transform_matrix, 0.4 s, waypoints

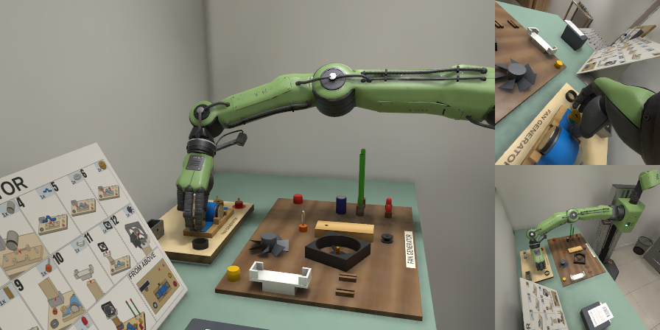R 342 -729 58, 2 -7 -100, 95 31 0, 32, tips 14 23 124, 24 70 126, 6 70 125, -10 41 64. Base. Camera 1083 -176 428, -83 -48 -27, -49 87 -3
matrix: -0.310 0.950 0.023 0.342 0.947 0.311 -0.074 -0.729 -0.077 -0.001 -0.997 0.058; gripper: 0.032; thumb: 0.014 0.023 0.124; index: 0.024 0.070 0.126; middle: 0.006 0.070 0.125; ring: -0.010 0.041 0.064
base: 0.000 0.000 0.000

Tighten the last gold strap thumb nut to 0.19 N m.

matrix: -0.516 0.850 0.110 0.342 0.832 0.527 -0.174 -0.728 -0.205 0.002 -0.979 0.058; gripper: 0.026; thumb: 0.015 0.028 0.124; index: 0.024 0.065 0.126; middle: 0.007 0.066 0.125; ring: -0.010 0.040 0.065
